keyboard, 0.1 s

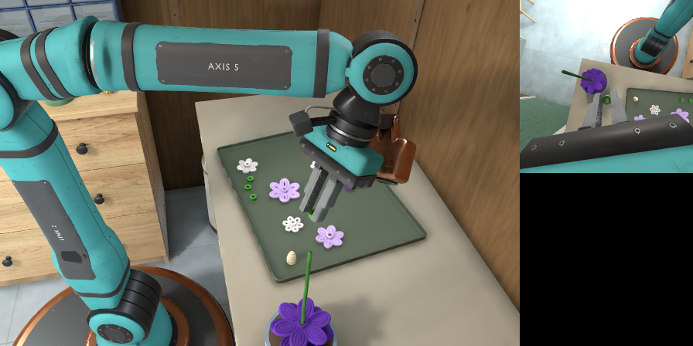R 77 507 475, -33 91 -25, -60 1 80, 16. Camera 785, 0 67 74, 100 1 0

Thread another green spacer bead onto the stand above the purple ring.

> a2 r8 s13 x1
